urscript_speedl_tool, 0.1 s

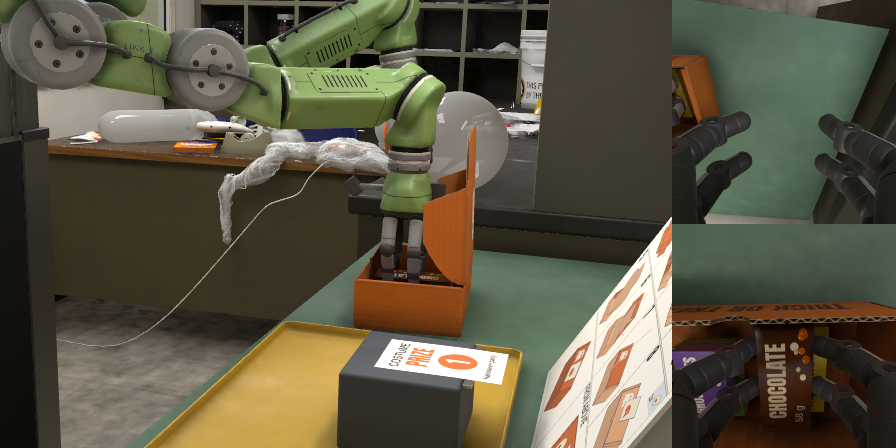R 107 327 1168, 0 100 0, 21 0 98, 40, tips 19 -27 146, 18 29 147, -18 29 147, -18 -27 146. L 135 193 1373, 20 98 -5, 22 0 98, 53, tips 18 34 147, 18 -34 147, -18 -35 146, -18 35 146. Base. Camera 369, 1 22 98, 100 -3 0

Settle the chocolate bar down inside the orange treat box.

speedl(in_tool([-0.016, 0.001, 0.001, 0.00, 0.00, 0.00]), a=5) # right
rq_move(205) # right
set_thumb([0.000, 0.000, 0.000]) # right
set_index([0.000, 0.000, 0.000]) # right
set_middle([0.000, 0.000, 0.000]) # right
set_ring([0.000, 0.000, 0.000]) # right
speedl(in_tool([0.000, 0.000, 0.000, 0.00, 0.00, 0.00]), a=5) # left
rq_move(148) # left
set_thumb([0.000, 0.000, 0.000]) # left
set_index([0.000, 0.000, 0.000]) # left
set_middle([0.000, 0.000, 0.000]) # left
set_ring([0.000, 0.000, 0.000]) # left
set_base([0.000, 0.000, 0.00])
